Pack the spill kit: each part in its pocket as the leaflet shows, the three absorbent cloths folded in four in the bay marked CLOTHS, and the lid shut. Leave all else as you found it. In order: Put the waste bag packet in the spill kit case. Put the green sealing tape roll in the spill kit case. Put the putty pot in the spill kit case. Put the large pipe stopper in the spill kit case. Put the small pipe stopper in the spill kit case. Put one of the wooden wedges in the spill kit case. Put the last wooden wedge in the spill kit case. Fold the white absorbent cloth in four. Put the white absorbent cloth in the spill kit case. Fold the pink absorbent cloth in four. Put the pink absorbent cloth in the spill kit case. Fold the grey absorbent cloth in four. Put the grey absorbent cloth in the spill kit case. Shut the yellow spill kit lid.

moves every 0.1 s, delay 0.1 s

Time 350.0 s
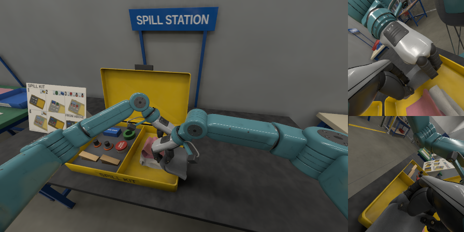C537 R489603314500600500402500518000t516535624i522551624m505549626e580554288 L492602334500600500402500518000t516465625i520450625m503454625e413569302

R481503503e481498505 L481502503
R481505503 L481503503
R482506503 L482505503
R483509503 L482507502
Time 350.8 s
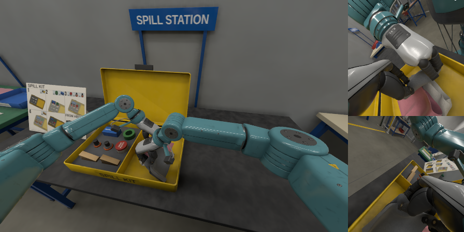C537 R473609317500600500402500518000t516535624i522551624m505549626e564557290 L477606336500600500402500518000t516465625i520450625m503454625e402569296

R487515502 L486513502
R488514502 L487513502
R490512502 L489512502
R492511501 L491510502
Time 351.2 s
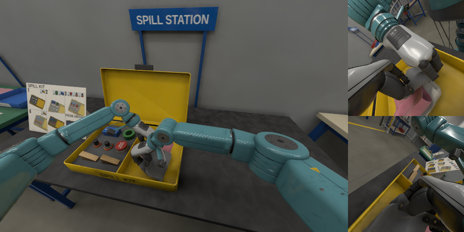C537 R467615318500600500402500518000t516535624i522551624m505549626e558560290 L471612337500600500402500518000t516465625i520450625m503454625e399570294

R494507500 L495506501
R497504501 L497504500
hold
hold
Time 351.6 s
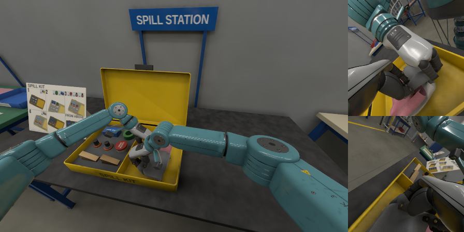C537 R465618318500600500402500518000t516535624i522551624m505549626e555562289 L468615338500600500402500518000t516465625i520450625m503454625e398571292

hold
hold
hold
L501499500
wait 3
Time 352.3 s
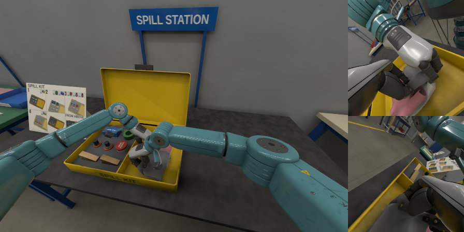C537 R465618318500600500402500518000t516535624i522551624m505549626e555562289 L468615338500600500402500518000t516465625i520450625m503454625e398571293

R498499500499500500500t502529487i498486493m500490494 L499498501t503469487i499517492m502507496
R497498500t500511495i499501499m499505498 L497497502501501500500t500488495i500501498m501494499
R495497500t499490500i500518501m500524502 L495496502t499510500i501479502m501476501
R494496500t498481500i500523501m501522500 L495495501t499518500i501476500m501473501
R494495501t499478501i499522501m502516499 L494495501t499521500i500478499m502479500
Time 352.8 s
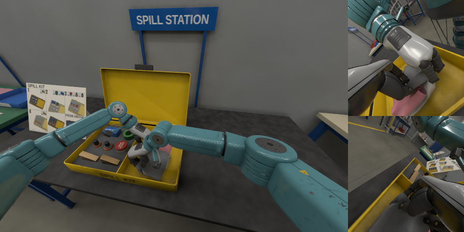C537 R463618318500600500402500518005t516537623i522556624m502557626e553562289 L467614338500600501402500519004t516464624i521444625m503445625e398571292

R495496501t500488500i499511500m501509498 L494496501t500512500i500490499m501490500
R495497501t500496500i499503500 L494497501t500504500
R495496501m500503500 L495496501m500499500
R496494501t500501500 L497494501t500499500
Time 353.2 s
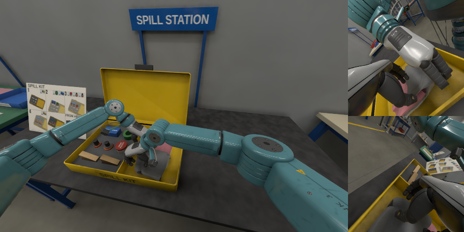C537 R461616319500600500402500518044t515517624i521577625m504575625e551561289 L465612338500600501402500519044t515483624i521423625m504424625e397570292

R498492501 L498493500
R499489501500501500500 L499490500
R499487500e500489502 L500487500
R501485500 L501484500
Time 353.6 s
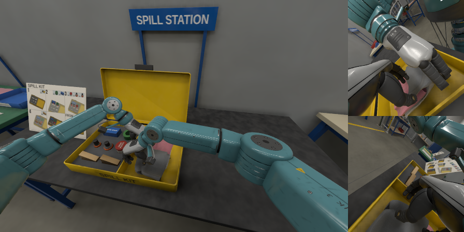C537 R460612319500600499402500518043t515518624i521576625m504576625e550559289 L464609339500600501402500519044t515483624i521423625m504424625e396569292

R502483499 L502482500
R503482499 L503482499
R504481500 L504482499
R505484500 L505485499
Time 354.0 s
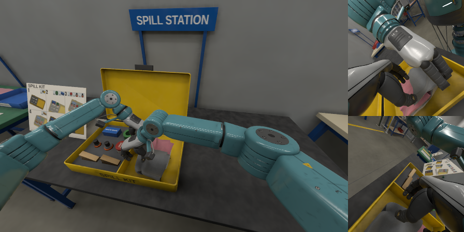C537 R461606319500600500402500519043t515518624i521576625m504576625e551555290 L464602339500600501402500519044t515483624i521423625m504424625e396566293

R505489499 L504488499
R503494499 L503494499
L501498500
hold
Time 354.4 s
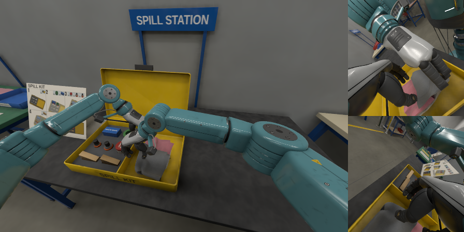C537 R462601319500600500402500519043t515518624i521576625m504576625e553553291 L466597338500600501402500519044t515483624i521423625m504424625e397565295

hold
R501500500t500498500i500501500m500502500 Lt500502500i500499500m500498500
R503500500 L500499500499500500500
R506500499 L500498500t500501500
R509500498 L499497501
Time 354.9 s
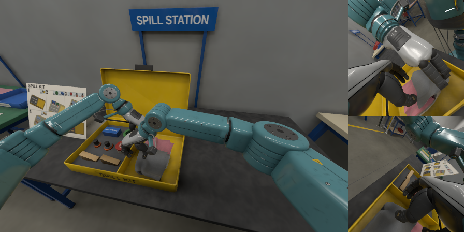C537 R463601319500600500402500519046t515517624i521577625m504577625e554553291 L466597338500600500402500519046t515484624i521423625m504423625e397564295

R513500497500501500500 L497496501
R516499497499503501500 L496495500
R520498497498505502500 L495494501500498500500
R523497497498507503500e529497499 L494494501500497500500
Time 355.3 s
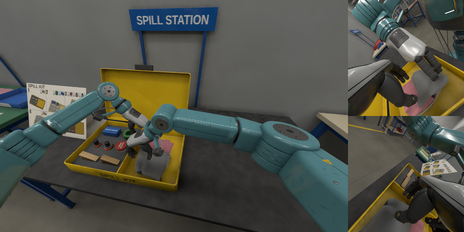C537 R468600318499600499402499521046t515516624i521577625m504578625e560553291 L465595338500600500402500519046t515484624i521423625m504422625e397564295

R524495496498510505500 L492493501500496500500
R525494496497512505500 L490493502500494500500
R526493496496513506500 L490493502500491500500
R527492497496515507500 L490493502500488500500e487493491
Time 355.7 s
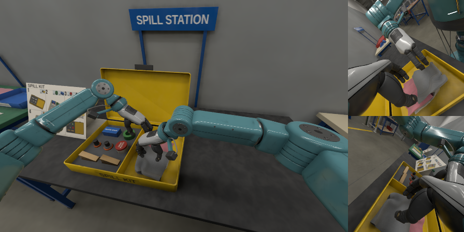C537 R478598316493600497406494534046t515516624i521577625m504578625e574552290 L462592339500600500401500512046t515484624i521423625m504422625e394562293

R527491499495516507500 L490493502500486500500e485492489
R528490502495516507500 L490493501500485500500
R528490505495516507500 L489493501500484500500
R528491507496516507500 L489493501500483500500
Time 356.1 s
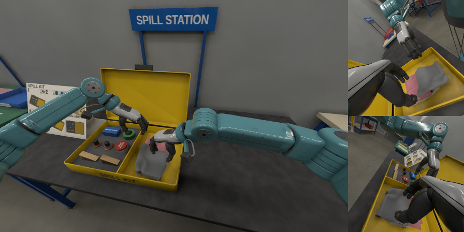C537 R489594315481598493418488555046t515516624i521577625m504578625e589553285 L457589340500600500400500493046t515484624i521423625m504422625e389559289

R529491509496516507500 L490494501500483500500
R529491510496517508500 L490494500500483500500
R529490512495517508500 L489493500500483500500
R529490512495516507500 L489492500500483499500
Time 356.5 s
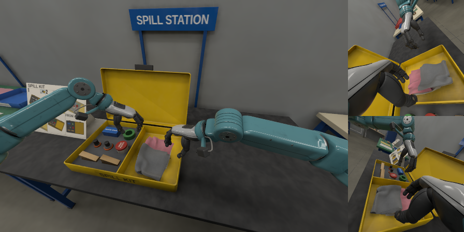C537 R501590319468595494435483574046t515516624i521577625m504578625e601555278 L453586340500600500405500468046t515484624i521423625m504422625e383557284

R529491512496516507500e522498483 L489493500500483500500
R529491512496516507500 L490493500500483500500
R530491511496516507500 L490493501500483500500
R530491511496517507500 L489493501500483500500
